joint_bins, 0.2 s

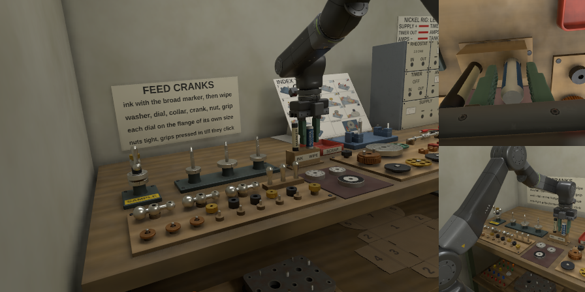R joints 5 55 54 0 70 -6, 701 -117 937, 0 1 -100, 3 -100 -1, 36. Torso joints 466. Camera 19 415 1129, 92 -32 -22, -35 -93 -8

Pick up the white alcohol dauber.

128 128 128 128 128 128 28 128
